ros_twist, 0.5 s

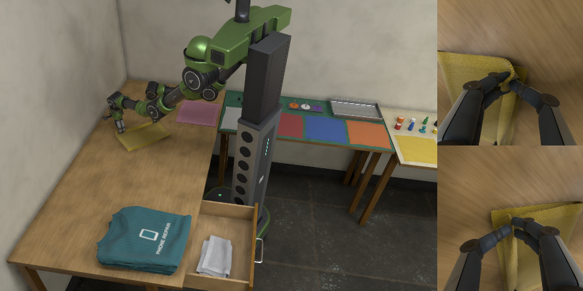R 597 -10 788, -22 9 -97, -91 35 24, 0, tips 0 -6 141, 12 11 146, -12 12 146. L 686 192 787, -23 8 -97, 90 -35 -24, 0, tips 0 5 141, 12 -7 146, -12 -5 144. Base. Camera -653 1281 2113, 39 -65 -65, -84 -55 5

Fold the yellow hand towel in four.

right_twist: {linear: {x: 0.000, y: -0.001, z: 0.001}, angular: {x: 0.00, y: 0.00, z: 0.00}}
right_gripper: {position: 0.000}
right_thumb: {thumb_x: 0.000, thumb_y: 0.000, thumb_z: 0.000}
right_index: {index_x: 0.000, index_y: 0.000, index_z: 0.000}
right_middle: {middle_x: 0.000, middle_y: 0.000, middle_z: 0.000}
left_twist: {linear: {x: 0.002, y: -0.001, z: 0.000}, angular: {x: 0.00, y: 0.00, z: 0.00}}
left_gripper: {position: 0.000}
left_thumb: {thumb_x: 0.000, thumb_y: -0.002, thumb_z: -0.001}
left_index: {index_x: 0.000, index_y: 0.000, index_z: 0.000}
left_middle: {middle_x: 0.000, middle_y: 0.000, middle_z: 0.000}
cmd_vel: {linear: {x: 0.000, y: 0.000}, angular: {z: 0.000}}
